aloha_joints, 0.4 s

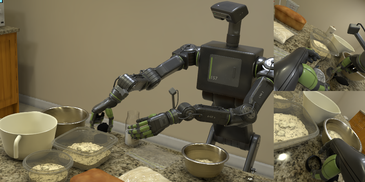R joints 73 14 -37 41 12 -80 66, 731 -298 964, 13 10 -99, 61 -79 0, 33, tips 15 13 125, 16 78 126, 6 44 73, -10 40 65, -21 39 59. L joints 57 -4 -47 57 36 -29 77, 679 -164 1001, 16 -91 -37, -98 -17 -1, 77, tips 15 -1 124, 21 -91 125, 4 -94 125, -12 -94 122, -28 -96 107. Torso joints 419. Camera 2110 645 1694, -83 -47 -31, -51 86 6
[1.001, -0.062, -0.824, 0.990, 0.635, -0.501, 1.345, 0.80, 0.015, -0.001, 0.124, 0.021, -0.091, 0.125, 0.004, -0.094, 0.125, -0.012, -0.094, 0.122, -0.028, -0.096, 0.107, 1.268, 0.252, -0.652, 0.709, 0.203, -1.388, 1.159, 0.34, 0.015, 0.013, 0.125, 0.016, 0.078, 0.126, 0.006, 0.044, 0.073, -0.010, 0.040, 0.065, -0.021, 0.039, 0.059, 0.419]

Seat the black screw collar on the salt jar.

[1.089, -0.130, -0.982, 0.799, 0.667, -0.367, 1.447, 0.64, 0.015, -0.009, 0.124, 0.021, -0.084, 0.125, 0.004, -0.086, 0.125, -0.012, -0.086, 0.122, -0.028, -0.088, 0.109, 1.230, 0.239, -0.663, 0.654, 0.190, -1.312, 1.177, 0.50, 0.015, 0.003, 0.124, 0.015, 0.090, 0.125, 0.006, 0.044, 0.074, -0.009, 0.040, 0.066, -0.021, 0.039, 0.059, 0.420]
